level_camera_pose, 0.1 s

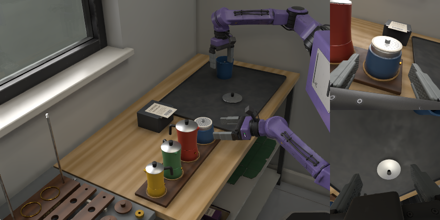R 226 775 1660, 2 100 -4, 82 1 57, 94. L 174 866 1257, -90 22 37, 38 0 93, 94. Camera 940, -2 52 85, 100 5 0
R556694665502600496582501557094 L544717564410522537538500593094

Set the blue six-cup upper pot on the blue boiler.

R562697682501600498589500546094
